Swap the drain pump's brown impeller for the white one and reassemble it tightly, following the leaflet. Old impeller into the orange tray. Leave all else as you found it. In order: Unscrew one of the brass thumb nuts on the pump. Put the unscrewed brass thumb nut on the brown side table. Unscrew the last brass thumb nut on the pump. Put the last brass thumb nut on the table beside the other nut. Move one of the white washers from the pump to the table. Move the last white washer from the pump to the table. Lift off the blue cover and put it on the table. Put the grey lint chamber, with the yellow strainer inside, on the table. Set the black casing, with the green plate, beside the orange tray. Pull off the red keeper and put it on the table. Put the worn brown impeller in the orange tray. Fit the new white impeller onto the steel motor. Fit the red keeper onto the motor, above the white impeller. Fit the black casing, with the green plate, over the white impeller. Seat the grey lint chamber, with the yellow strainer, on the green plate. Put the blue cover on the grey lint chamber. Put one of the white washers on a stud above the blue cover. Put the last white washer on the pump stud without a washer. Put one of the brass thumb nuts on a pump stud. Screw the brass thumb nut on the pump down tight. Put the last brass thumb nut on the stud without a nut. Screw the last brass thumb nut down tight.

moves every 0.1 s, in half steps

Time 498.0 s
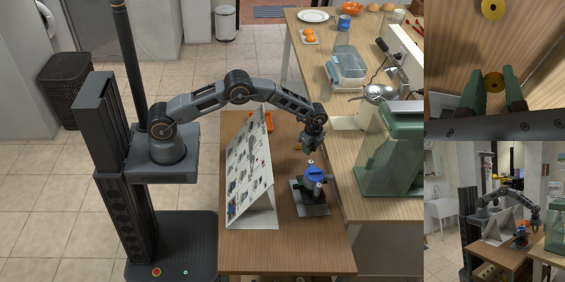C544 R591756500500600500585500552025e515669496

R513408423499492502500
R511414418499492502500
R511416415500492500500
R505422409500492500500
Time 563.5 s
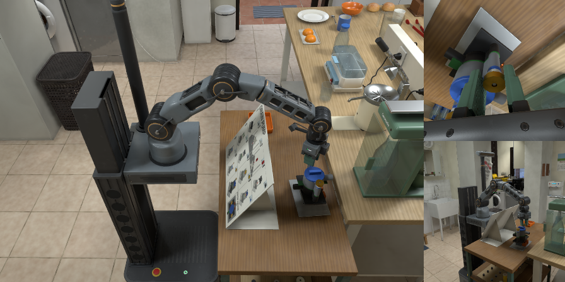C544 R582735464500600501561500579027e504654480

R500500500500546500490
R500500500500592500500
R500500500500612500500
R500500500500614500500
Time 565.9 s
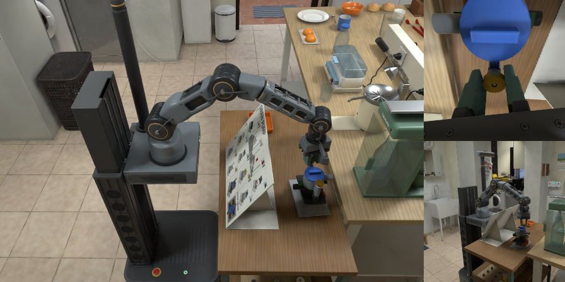C544 R582735464499600500402499480027e504654480

R500500500501544498500
R500500500501532498500
R500500500501524498500
R500500500501522498500
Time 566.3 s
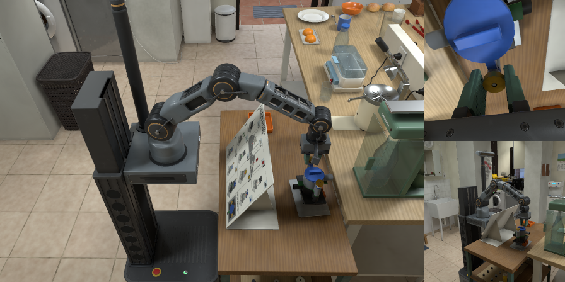C544 R582735465500600500400500506027e504654480

R500500500500500500500
hold
hold
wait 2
R500500500500498500511
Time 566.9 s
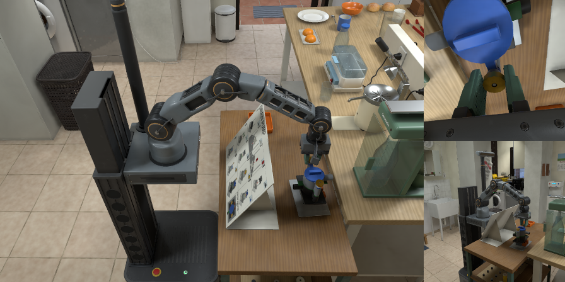C544 R582735464499600500400499506026e504654480

hold
hold
hold
hold
hold
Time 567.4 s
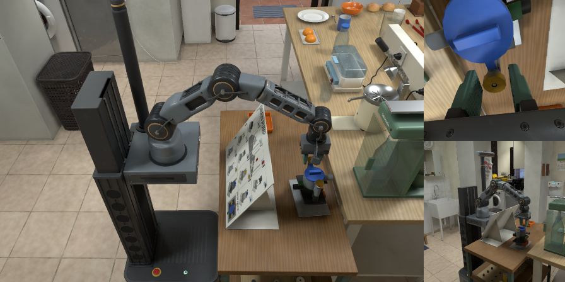C544 R582735464499600500400499505037e504654480

hold
hold
R500480500500500500540
R500458500498500499540
R500432500499500497540
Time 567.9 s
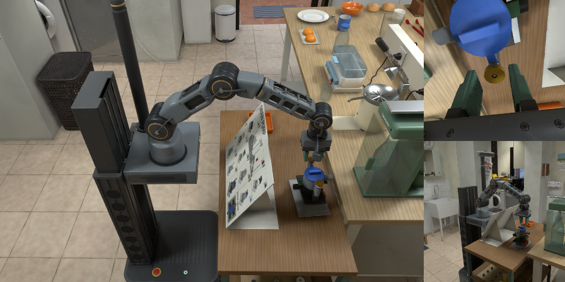C544 R582729465500600500400500505037e503653480

R497414501500500500540
R487400501500500500540
R476396504500500500540
R454402509500500500537
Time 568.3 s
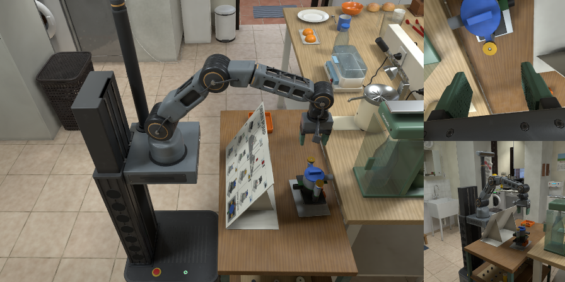C544 R578708465501600500400501505071e497646482

R438418513
R439440511
R454460509
R476482504501500503500
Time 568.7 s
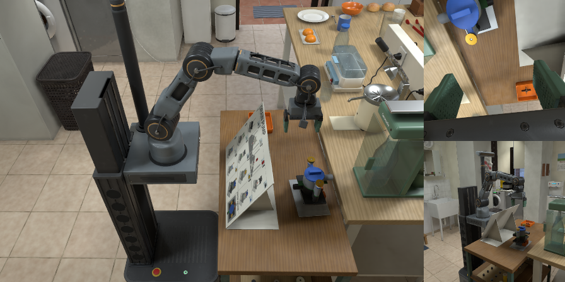C544 R567696467501600500400501505094e485637484

hold
hold
hold
hold
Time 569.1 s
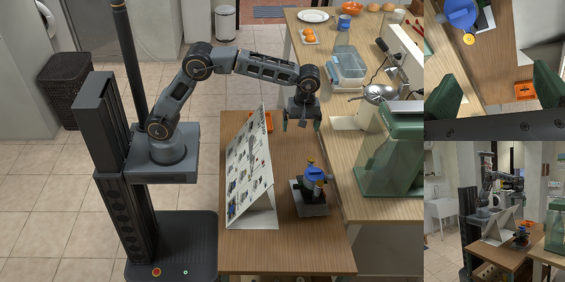C544 R567696467500600500400500505094e484636484

hold
hold
hold
hold
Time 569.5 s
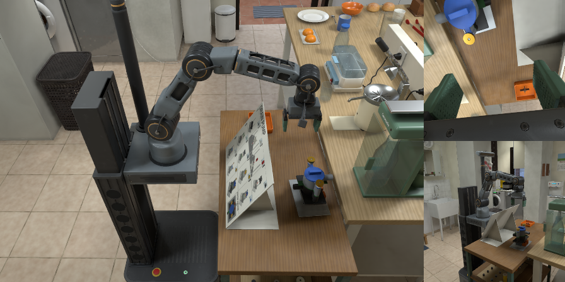C544 R567696467500600500400500505094e484636484

hold
hold
hold
hold
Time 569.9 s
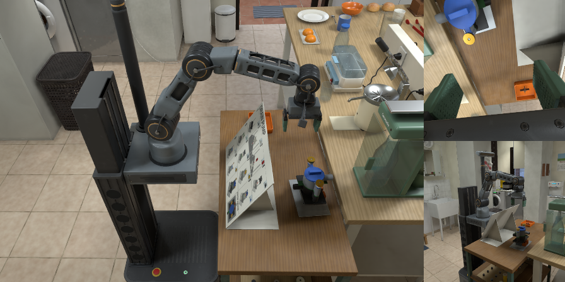C544 R567696467500600500400500505094e484636484

done
